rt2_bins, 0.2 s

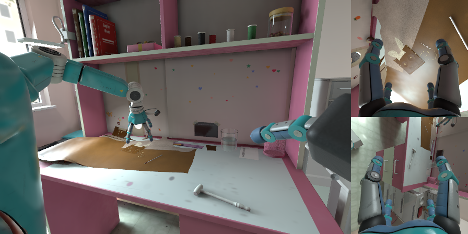R 384 -22 240, 22 72 -66, 91 9 40, 126, tips 0 -73 123, 72 0 123, 0 72 123, -72 0 123. L 371 688 98, 10 35 -93, 49 -83 -25, 126, tips 0 72 123, 73 0 123, 0 -73 123, -73 0 123. Camera 217 -82 345, 40 89 -22, 91 -41 -4

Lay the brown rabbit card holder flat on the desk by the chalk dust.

0 128 128 128 128 128 128 0 128 128 128 128 128 128 128 128 128 128 128 128 121 156 128 127 128 139 0 128 128 128 128 128 128 128 128 128 128 128 128
